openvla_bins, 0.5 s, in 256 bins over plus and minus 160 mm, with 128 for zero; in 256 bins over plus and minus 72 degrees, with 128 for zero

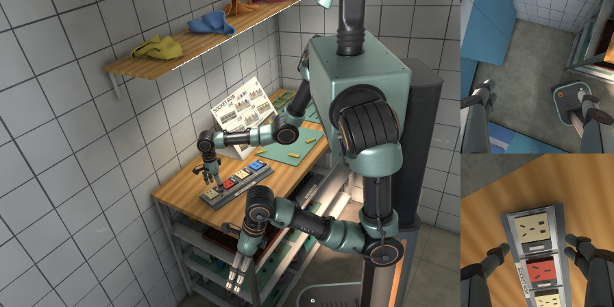R -66 145 1503, 13 82 55, -52 -42 74, 88, tips 0 -53 146, 12 52 147, -12 52 147. L 37 312 957, -15 81 57, 39 -48 79, 126, tips 0 75 145, 12 -74 147, -12 -74 147. Base. Camera 1011, -15 -82 -56

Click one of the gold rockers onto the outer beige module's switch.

173 71 169 136 171 156 179 128 128 128 128 128 128 128 128 128 128 128 128 128 128 128 255 128 128 128 128 128 128 128 128 128 128 128 128
